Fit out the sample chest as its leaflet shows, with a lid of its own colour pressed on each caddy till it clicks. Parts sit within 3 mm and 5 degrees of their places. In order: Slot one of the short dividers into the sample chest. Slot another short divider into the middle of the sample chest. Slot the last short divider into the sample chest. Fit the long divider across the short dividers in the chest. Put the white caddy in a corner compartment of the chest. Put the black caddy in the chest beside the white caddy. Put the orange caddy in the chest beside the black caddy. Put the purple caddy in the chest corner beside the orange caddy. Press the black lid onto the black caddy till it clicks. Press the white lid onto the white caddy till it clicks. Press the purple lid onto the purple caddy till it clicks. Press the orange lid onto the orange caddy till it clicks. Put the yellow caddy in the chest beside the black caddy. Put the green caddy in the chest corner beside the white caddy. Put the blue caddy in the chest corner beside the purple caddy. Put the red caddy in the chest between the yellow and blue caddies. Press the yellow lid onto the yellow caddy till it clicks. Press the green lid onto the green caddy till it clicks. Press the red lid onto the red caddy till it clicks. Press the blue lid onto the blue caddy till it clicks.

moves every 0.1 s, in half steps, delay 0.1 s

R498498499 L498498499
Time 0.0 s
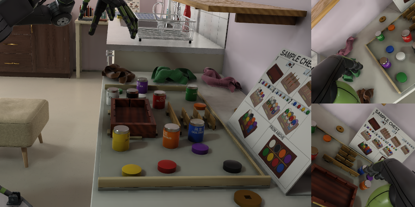C519 R470535502500600500600500502096t515488623i521606624m504606625r487607622l472604602e404527450 L444533599500600500400500499096t515512623i521394624m504394625r487393622l472396602e396538648

B502498501
B509492502
B517483504
B526475507
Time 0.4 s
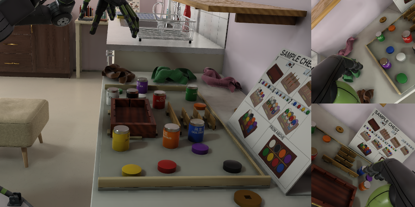C519 R472534501501600500600499503096t515488623i521606624m504606625r487607622l472604602e406527449 L446533598501600500400501498096t515512623i521394624m504394625r487393622l472396602e398538647

B533468509
B539463510
B542459510
B546456511
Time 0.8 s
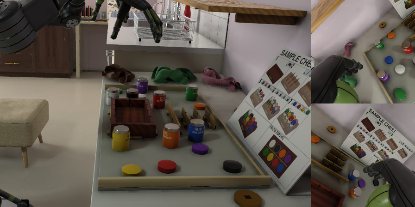C519 R490535490500600500600500505096t515488623i521606624m504606625r487607622l472604602e423527438 L461533586500600501400500496096t515512623i521394624m504394625r487393622l472396602e409538635

B546456512
B546457512
B543460511
B539463510
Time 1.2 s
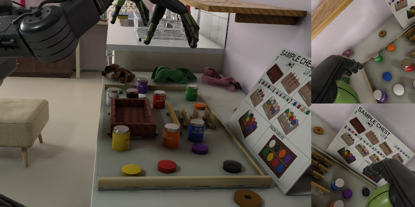C519 R513535477500600500600500509096t515488623i521606624m504606625r487607622l472604602e447527423 L480533572500600501400500492096t515512623i521394624m504394625r487393622l472396602e427538620

B533467509
B526475507
B518482505
B510490502
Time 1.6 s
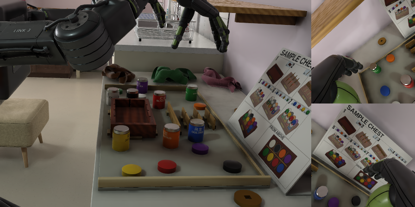C519 R528535468500600501599500511096t515488623i521606624m504606625r487607622l472604602e466527412 L493533562500600501401500490096t515512623i521394624m504394625r487393622l472396602e440538608

hold
hold
hold
hold
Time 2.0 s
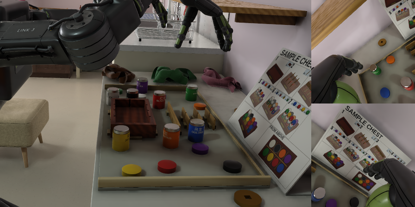C519 R529534468500600500599500512096t515488623i521606624m504606625r487607622l472604602e469527410 L494533562500600500401501489096t515512623i521394624m504394625r487393622l472396602e442538607

hold
hold
hold
hold
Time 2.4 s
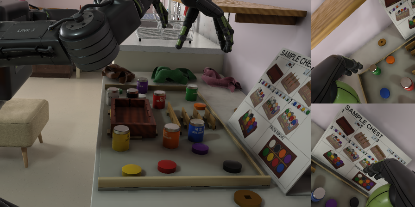C519 R530535468500600500599500512096t515488623i521606624m504606625r487607622l472604602e469527410 L495533562500600500401500489096t515512623i521394624m504394625r487393622l472396602e442538606

hold
R498498499 Lr500501500
Li501500500m501500500r500518501l500505503
Li502500500r501547490l503533506
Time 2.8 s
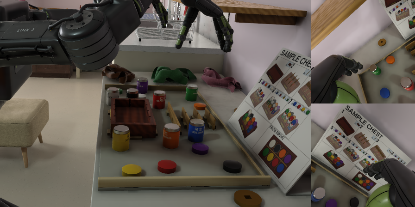C519 R530535468500600500599500512096t515488623i521606624m504606625r487607622l472604602e469527410 L495533562500600500401500489096t515512623i521394624m504394625r487394622l472396602e442538606

Li502500500m502500500r502563461l507560489
Lr502544450l507557460
Lr501518457l502530454
L498498499r501502480l501506472
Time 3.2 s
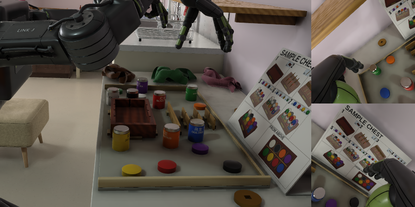C519 R530535468500600500599500512096t515488623i521606624m504606625r487607622l472604602e469527410 L495533562500600500401500489096t515512623i523394624m506394625r489459579l478461580e442538606

Ll501500492
Lr500500498l501500498
Ri499500500m500495500r500499500 Ll501500498
Ri497500500m500471496r500482501l500495503 Lr500500499
Ri495500500m501447477r501452490l503467506 Ll500500498
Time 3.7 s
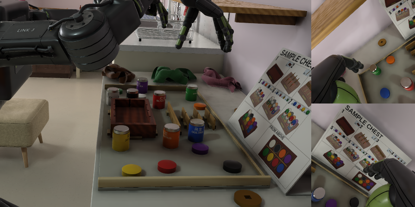C519 R530535468500600500599500512096t515488623i521606624m504605625r487606622l472604602e469527410 L495533562500600500401500489096t515512623i523394624m506394625r490460567l479462562e442538606

Ri495500500m502447460r502438461l507440489
Rm502469455r502456449l507443460
Rm501489471r501482461l502470455 Ll500499499
Rm500499489r501498481l500495471
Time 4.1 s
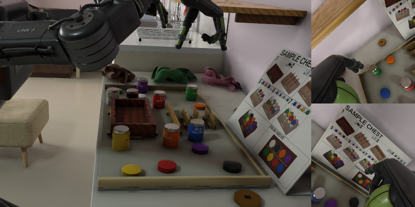C519 R530535468500600500599500512072t515488623i515605624m506546587r489542587l478544592e469527410 L495533562500600500401500489096t515512623i523394624m506394625r490460566l479462561e442538606

Rm500499497l501501489
Rr500500495l501500495
hold
hold
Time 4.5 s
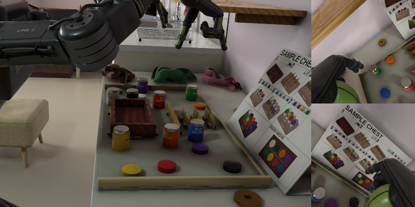C519 R530535468500600500599500512072t515488623i515605624m506544575r490540568l479539561e469527410 L495533562500600500401500489096t515512623i523394624m506394625r490460566l478461560e442538606

hold
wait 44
L511508488t500495501i501507501m500506500e503498499
Re500500500 L528522477t500488501i501515501m500512500e504492497
L548538462t500488501i500514501m500512500e507486490
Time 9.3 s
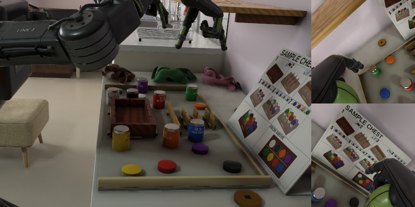C519 R529535468500600500599500512072t515488623i515605624m506543575r490540566l479539560e469527410 L496534561500600500401500489096t515511623i523396625m506395625r490460566l478461560e442537606

L560550451t500487500i500511500m500512500e517486482
L572558441t500488500i500511500m500512500e530496464
L579562438t500487500i500511500m500512500
L580566436t500487500i500511500m500512500
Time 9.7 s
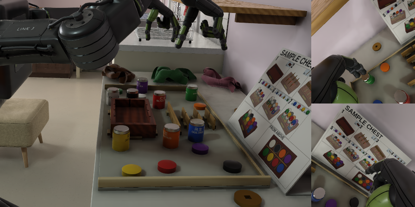C519 R530535468500600500599500512072t515488623i515605624m506543575r490540566l479539560e469527410 L509545551500600500401500489067t515495624i524414626m506411625r490460566l478461560e446535602

L580564436t500489500i500512500m500512500
L579566438t500490500i500512500m500512500
L580566436t500491500i500513500m500512500
L577564437t500491500i500506500m500511500
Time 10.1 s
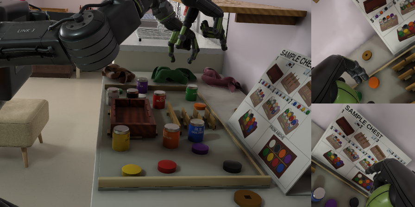C519 R530535468500600500599500512072t515488623i515605624m506543575r490540566l479539560e469527410 L525558539499600500401499489041t515482624i524427626m506425625r490460566l478461560e456540587

L576566438t500491500i500505500m500505500
L563574450t500497500m500504500
L545578463t500496500
L524564481t500496499i499503499m500504499r500500499l501500499e504524468
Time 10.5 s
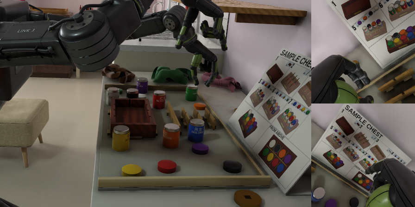C519 R530535467500600500599500512072t515488623i515605624m506543575r490540566l479539560e469527410 L544575524499600500401499489020t515471625i524437626m506436626r490460566l478461560e462545569

L506546494t500498500i500501500m500501500r500500499l501500500e502516488
L499522502r500500501
L497508501i500499500m500499500r500500501
hold
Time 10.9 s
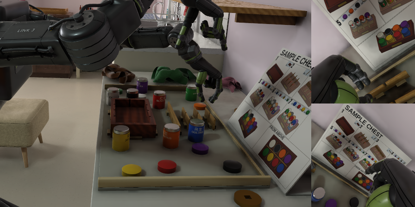C519 R530535467500600500599500512072t515488623i515605624m506543575r490540566l479539560e469527410 L547585521500600500401500489015t515468624i524439625m506439625r490460566l479461559e462549565

hold
hold
hold
L496494503
hold
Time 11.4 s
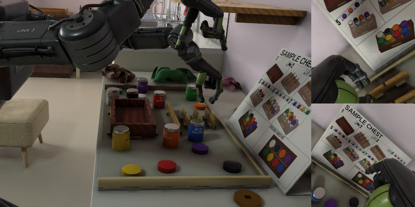C519 R530535467500600500599500512072t515488623i515605624m506543575r490540566l479539560e469527410 L548586521500600500401500489016t515469625i523438625m506438625r490460566l479461560e462549565

L496496503
hold
hold
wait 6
L502508496
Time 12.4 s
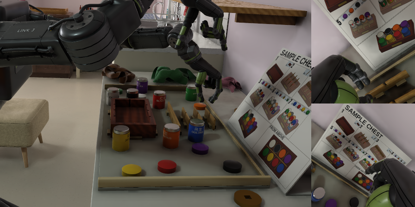C519 R530535467500600500599500512072t515488623i515605624m506543575r490540566l479539560e469527410 L547586521500600500401500489016t515469625i523438625m506438625r490460566l479461560e462549565

L506520494500502500500
L506534494
L504542497
L501538498500500500500
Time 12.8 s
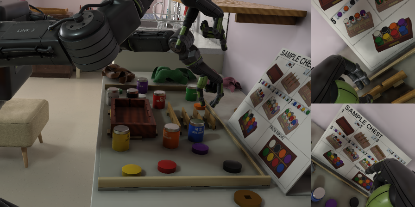C519 R530535467500600500599500512072t515488623i515605624m506543575r490540566l479539560e469527410 L548589520500600500401500490016t515469625i523438625m506438625r490460566l479461560e462551563

L497528501t500494500i500505500m500504500
L497514501
L496504503t500494500i500505500m500505500
Lt500495500i500505500m500505500
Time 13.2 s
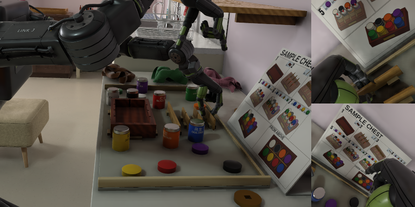C519 R530535467500600500599500512072t515488623i515605624m506543575r490540566l479539560e469527410 L549597520500600500401500490009t515465625i523441625m506441625r490460566l479461560e462554562

Lt500495500i500505500m500505500
Lt500495500i500506500m500505500
Lt500496498i500502499m500501499r500500499
Lt501492497i499503498m500503498r500500497l500500498
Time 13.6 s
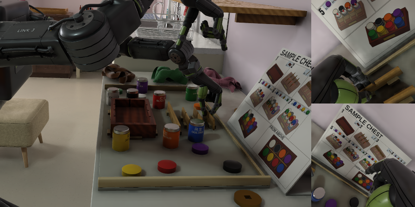C519 R530535467500600500599500512072t515488623i515605624m506543575r490540566l479539560e469527410 L549597520500600500401500490002t515462625i524445626m506445626r490460566l479461560e462554562

L497500501t501489495i498504497m500504497l500500497
Lr500500497
Lt501490497i499506498m500505498r500500497l501500497
Lr500500497
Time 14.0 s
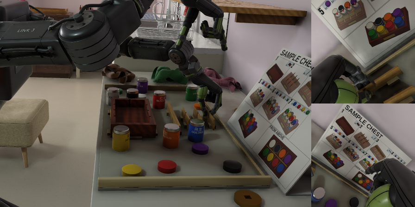C519 R530535467500600500599500512072t515488623i515605624m506543575r490540566l479539560e469527410 L549597520500600500401500490001t515460624i523444625m506444625r490460563l479461557e462554562

L497488501r500500497l501499498
L497470501r500500497l500500498
L489450499500508500500
L471432491500522500500r500499497l500500498
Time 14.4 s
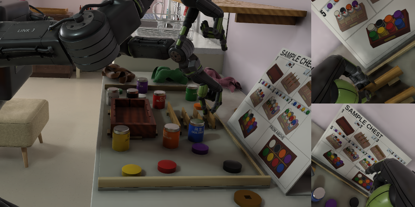C519 R530535467500600500599500512072t515488623i515605624m506543575r490540566l479539560e469527410 L549595520500600500401500490001t515461624i524445626m507445625r490460560l479460554e462553562

L450436483498538499500
L430458474497552501500e488496557
L419478468499562502500m499506497r499499499l500499499
L417482465499566502500
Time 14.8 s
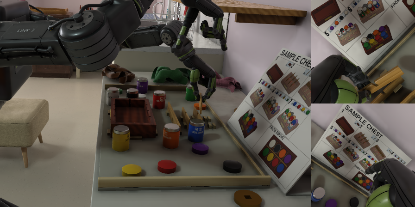C519 R530535467500600500599500512072t515488623i515605624m506543575r490540566l479539560e469527410 L539583516500600500401500516001t515461624i524445625m507445625r490459557l479460552e461550572

L416484466499566502500
L416484466499566502500r500499499l500499499
L417484465497566501500
L415484464497566501500
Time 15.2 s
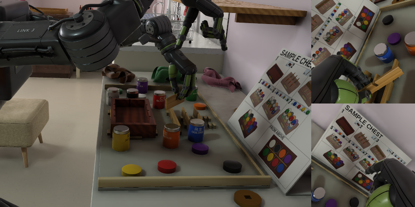C519 R530535468500600500599500512072t515488623i515605624m506543575r490540566l479539560e469527410 L523580509500600501418500557001t515461624i524445625m506445625r490459557l478459552e457553581

L416482466499566502500
L417484465499564502500
L421494465499562502500
L429516471499554502500e500514491
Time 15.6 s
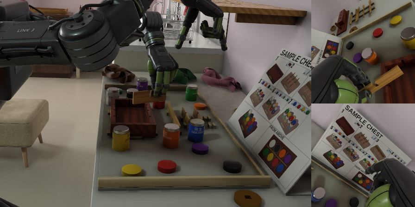C519 R530535468500600500599500512072t515488623i515605624m506543575r490540566l479539560e469527410 L503576500501600500460500592001t515461624i524445625m506445625r490458556l478458551e456554582

L450532480499540502500
L475540491500520500500
L490532497
L497514501
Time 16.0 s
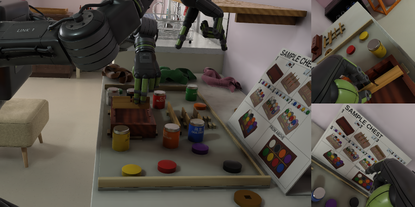C519 R530535468500600500599500512072t515488623i515605624m506543575r490540566l479539560e469527410 L492582496501600500489500599001t515461624i524445625m506445625r490458556l478458551e456558581

hold
hold
L497498501
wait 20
L505504496501502503500
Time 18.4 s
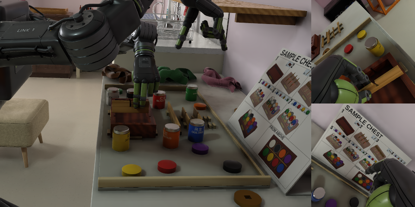C519 R530535468500600500599500512072t515488623i515605624m506543575r490540566l479539560e469527410 L492585496500600500489500599001t515461624i524445625m506445625r490458556l478458551e455559581

L512508490503504504500
hold
hold
L497498501
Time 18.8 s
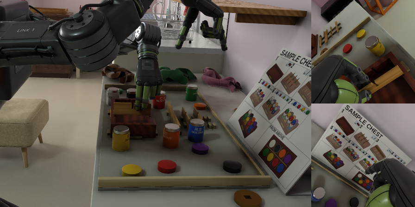C519 R530535467500600500599500512072t515488623i515605624m506543575r490540566l479539560e469527410 L494586494498600502491498600001t515461624i524445625m506445625r490458556l478458551e457559578

hold
hold
hold
L500498500
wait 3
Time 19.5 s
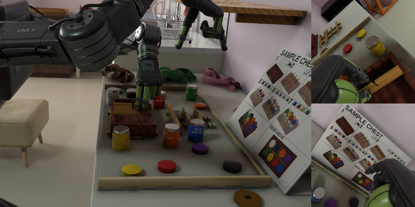C519 R530535467500600500599500512072t515488623i515605624m506543575r490540566l479539560e469527410 L494586494499600501491498600001t515461624i524445625m506445625r490458556l478458551e457559578

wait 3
Lt502490497r500499500
hold
L499500502
L499502502503500499500
L497502501
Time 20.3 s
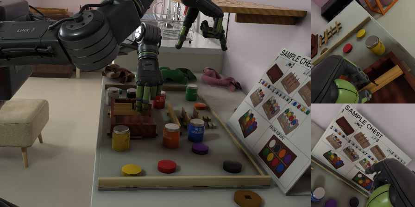C519 R530535467500600500599500512072t515488623i515605624m506543575r490540566l479539560e469527410 L494586494499600502491498600001t516461625i524445626m506445625r490457556l478458551e457559578

L497502501
L497502501
L498500499
hold
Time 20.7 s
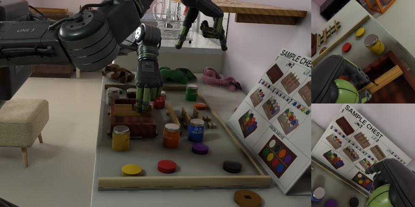C519 R530535467500600500599500512072t515488623i515605624m506543575r490540566l479539560e469527410 L494587494499600503491497600001t516461625i524445626m506445625r490457556l478458551e457559578

L496498503
hold
L498498504
hold
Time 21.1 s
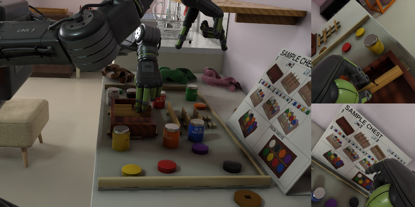C519 R530535468500600500599500512072t515488623i515605624m506543575r490540566l479539560e469527410 L494587494499600503491497600001t516461625i524445625m506445625r490457556l478458551e457560578

L500500500
hold
L498500499
L497500501
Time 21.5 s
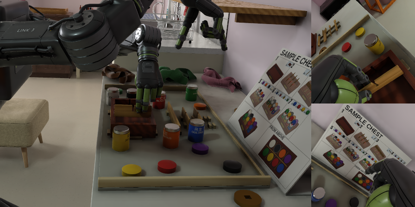C519 R530535467500600500599500512072t515488623i515605624m506543575r490540566l479539560e469527410 L494588494499600503491497600001t516461625i524445625m506445625r490457556l478458551e457560577

L496502503
hold
hold
hold
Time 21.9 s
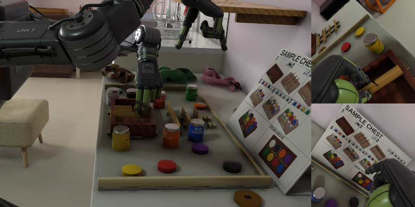C519 R530535468500600500599500512072t515488623i515605624m506543575r490540566l479539560e469527410 L494588494499600503491497600001t516461625i524445625m506445625r490457556l478458551e456560578

L499506502
L499516502
L499520502
L497520501
L497518501
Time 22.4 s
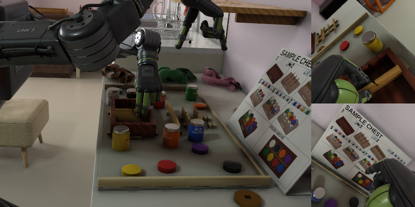C519 R530535468500600500599500512072t515488623i515605624m506543575r490540566l479539560e469527410 L494591494499600503491497600001t516461625i524445625m506445625r490457556l478458551e456562578

L497512501
hold
hold
hold
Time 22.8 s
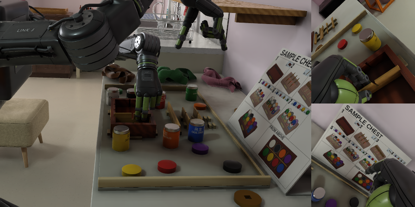C519 R530535468500600500599500512072t515488623i515605624m506543575r490540566l479539560e469527410 L494594494499600502491497600001t516461625i524445625m506445625r490457556l478458551e455563578

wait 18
Lt500489496m500504498
Lt500494498i499503499m500503499
L499498502t500499500i500501500m500501500
Lt500502500i500498500m500498500
Lt500504500i500496500m500496500
L497492501t500507500i500493500m500492500r500501501l500501501
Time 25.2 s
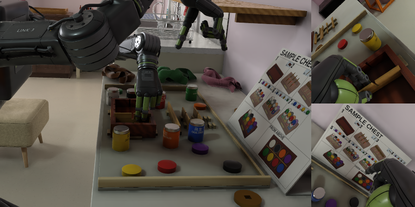C519 R530535467500600500599500512072t515488623i515605624m506543575r490540566l479539560e469527410 L494594494499600503491497600003t516462625i524444626m507444625r490457556l478458551e455563578

L497474501t500507500i500494500m500494500r500502504
L504456505498494499500t500504500l501502505
L518444514498480499500i500499500r500501507l501501503
L531448523501464498500l501502504
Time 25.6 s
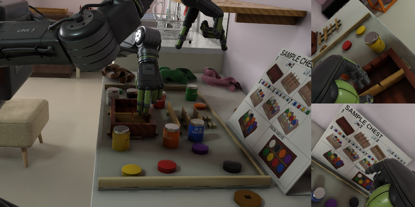C519 R530535467500600500599500512072t515488623i515605624m506543575r490540566l479539560e469527410 L495588495499600502487498599017t516469625i524437626m507437625r490459560l478460554e456561578

L545472531501450498500r500500504l500501504
L555494534499442497500t499500500r500500502l500500504e496486520
L556502535499440497500r500500502
L555502536499438497500
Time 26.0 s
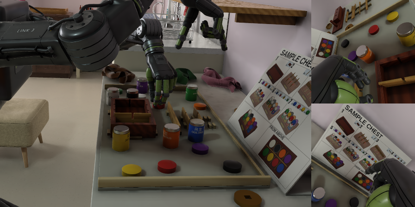C519 R530535468500600500599500512072t515488623i515605624m506543575r490540566l479539560e469527410 L506583501499600502450498586017t515469625i524437626m507437625r490459565l478461559e456556582

L555502536499438497500
L555504536498440499500
L556504535500440500500
L555504534501438498500
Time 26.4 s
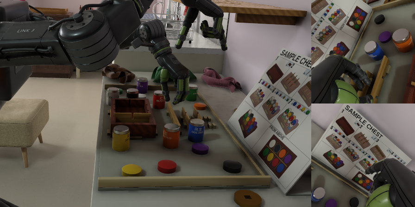C519 R530535468500600500599500512072t515488623i515605624m506543575r490540566l479539560e469527410 L519584509499600500416499554017t515469625i524437626m507437625r490460566l478461559e456555583

L554504535501438498500
L554504535501442498500
L548504530499446497500
L539502525499454497500e513486471
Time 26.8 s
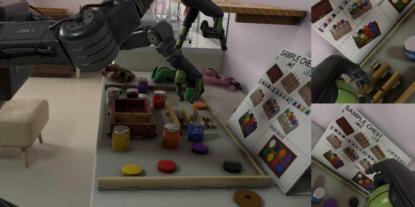C519 R530535468500600500599500512072t515488623i515605624m506543575r490540566l479539560e469527410 L532585517500600500401500511017t515469625i524437626m507437625r490459566l478461559e458554577

L528502520500468500500
L517498511500480500500
L506500506
hold
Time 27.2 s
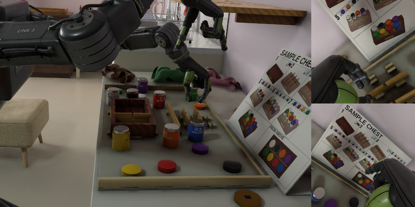C519 R530535467500600500599500512072t515488623i515605624m506543575r490540566l479539560e469527410 L538586520500600499401500489017t515469625i524438626m507437625r490459566l478461559e460552573

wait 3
L497500501
L501510498
L504522493
L504536493502500501500
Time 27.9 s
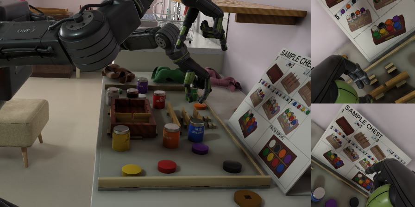C519 R530535467500600500599500512072t515488623i515605624m506543575r490540566l479539560e469527410 L538586520500600499401500489017t515469625i524438626m507437625r490459566l478461559e460552572

L503542495
L499538497
L497528501t500494500i500506500m500505500
L496514503
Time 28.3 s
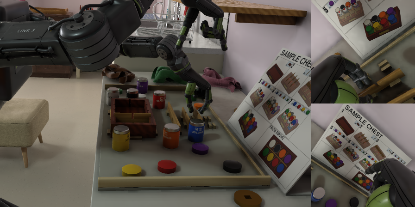C519 R530535467500600500599500512072t515488623i515605624m506543575r490540566l479539560e469527410 L539595518499600500401499489017t515469625i524438626m507437625r490459566l478461559e460556569

L499504502t500494500i500506500m500505500
Lt500494500i500506500m500505500
Lt500494500i500506500m500505500
Lt500497499i500503499m500505500
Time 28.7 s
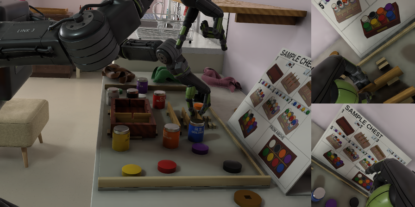C519 R530535468500600500599500512072t515488623i515605624m506543575r490540566l479539560e469527410 L539598519500600500401500489004t515463625i524444626m507443625r490459566l478461559e460558569

Lt501495498i499504498m499501499
Lt501490497i498505498m499502498r500500499l501500499
Lt501486495i498507497m499504497r500500497l501500497
Lt501487496i498507498
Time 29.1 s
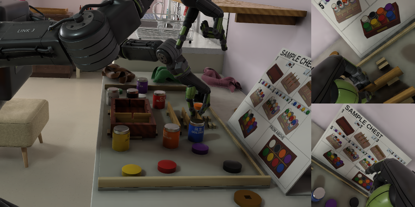C519 R530535468500600500599500512072t515488623i515605624m506543575r490540566l479539560e469527410 L539598519500600500401500489002t515462625i525446626m506445626r490459566l478461559e460558569

Lr500500497
Lr500500497l501500498
L497486501i498508497l501500498
L497468501r500500497l500500498
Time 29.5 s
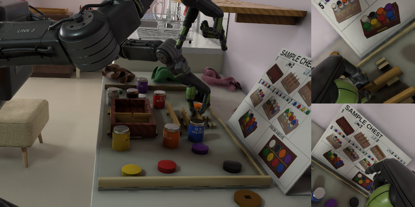C519 R530535467500600500599500512072t515488623i515605624m506543575r490540566l479539560e469527410 L539598519500600500401500489001t515461625i524445626m506445625r490460562l479461556e460558569

L487446500501510498500r500500497l500500498
L472432497501524498500
L455442492500542500500r500499497l500499498
L440468489499556502500e483494552
